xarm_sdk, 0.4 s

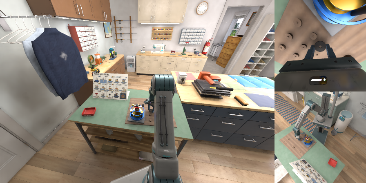R 577 -205 880, 0 0 -100, 91 42 0, 39. Base. Camera 22 123 1540, 78 -26 -57, -31 -95 0
arm.set_servo_cartesian([577.4, -205.0, 879.7, -179.9, -0.4, 115.1])
arm.set_gripper_position(305)
base.move(0.0, 0.0, 0.0)

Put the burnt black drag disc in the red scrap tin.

arm.set_servo_cartesian([639.1, -203.0, 920.2, -181.2, -0.5, 111.5])
arm.set_gripper_position(272)
